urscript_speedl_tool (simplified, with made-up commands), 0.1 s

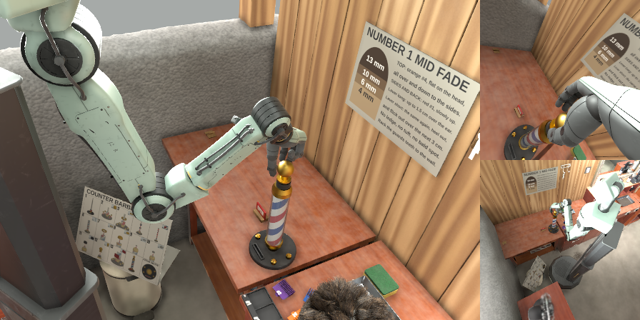R 146 706 837, 0 100 0, 56 0 83, 51, tips 20 21 149, 31 91 150, 8 92 150, -13 49 80. Base. Camera 1836, 3 64 77, 100 -5 0

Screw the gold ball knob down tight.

speedl(in_tool([0.008, -0.085, -0.003, 0.00, 0.00, 0.00]), a=5)
rq_move(142)
set_thumb([0.000, 0.000, 0.000])
set_index([0.000, 0.000, 0.000])
set_middle([0.000, 0.000, 0.000])
set_ring([0.000, 0.000, 0.000])
set_base([0.000, 0.000, 0.00])
